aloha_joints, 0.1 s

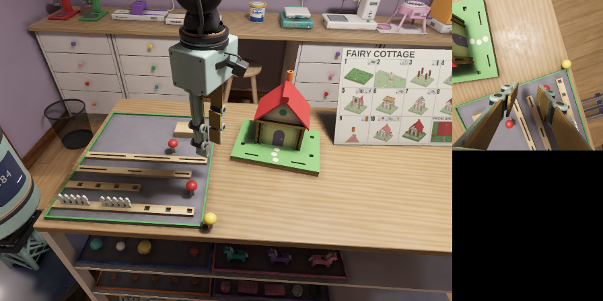R joints 1 33 110 1 37 26, 742 -4 155, 1 2 -100, -46 -89 -2, 46. Torso joints 50. Camera 806 -521 578, -3 75 -66, 100 6 2
[0.013, 0.570, 1.923, 0.026, 0.638, 0.447, 0.26, 0.050]

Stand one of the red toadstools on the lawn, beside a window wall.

[0.047, 0.582, 1.991, -0.007, 0.573, 0.292, 0.26, 0.050]
